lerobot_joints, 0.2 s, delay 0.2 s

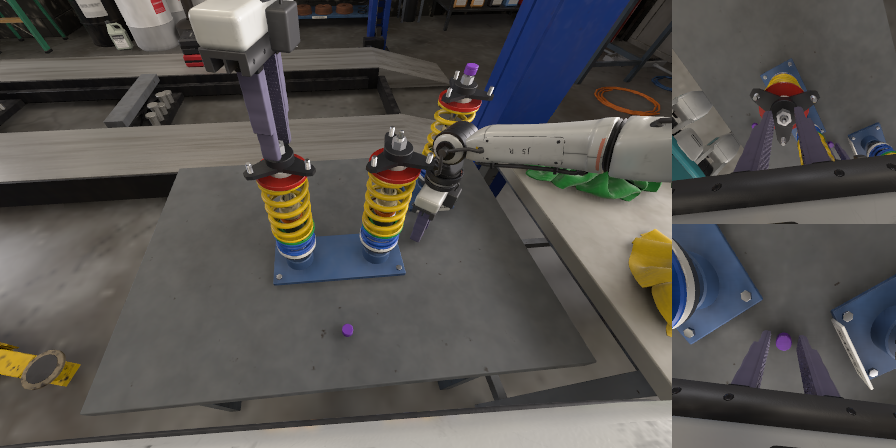R joints 88 34 -116 74 -84 64 -13, 538 -241 736, 0 0 -100, 79 -61 0, 38. L joints 131 13 -119 81 -48 82 127, 476 60 1053, 0 0 -100, 95 -30 0, 30. Torso joints 322. Base. Head -3 52. Camera 145 -5 1283, 61 -4 -79, -6 -100 0
{"right_j1.pos": 87.6, "right_j2.pos": 33.7, "right_j3.pos": -115.5, "right_j4.pos": 74.0, "right_j5.pos": -84.0, "right_j6.pos": 63.7, "right_j7.pos": -13.1, "right_grip.pos": 30, "left_j1.pos": 130.5, "left_j2.pos": 13.1, "left_j3.pos": -118.9, "left_j4.pos": 80.5, "left_j5.pos": -48.0, "left_j6.pos": 82.3, "left_j7.pos": 126.7, "left_grip.pos": 24, "t1.pos": 321.6, "forward.pos": 0.0, "left.pos": 0.0, "turn_left.pos": 0.0, "pan.pos": -3.5, "tilt.pos": 52.1}

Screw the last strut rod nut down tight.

{"right_j1.pos": 87.6, "right_j2.pos": 33.6, "right_j3.pos": -115.5, "right_j4.pos": 74.0, "right_j5.pos": -84.0, "right_j6.pos": 63.6, "right_j7.pos": -13.1, "right_grip.pos": 30, "left_j1.pos": 130.4, "left_j2.pos": 13.1, "left_j3.pos": -118.8, "left_j4.pos": 80.5, "left_j5.pos": -48.1, "left_j6.pos": 82.4, "left_j7.pos": 126.3, "left_grip.pos": 7, "t1.pos": 321.6, "forward.pos": 0.0, "left.pos": 0.0, "turn_left.pos": 0.0, "pan.pos": -3.5, "tilt.pos": 52.1}
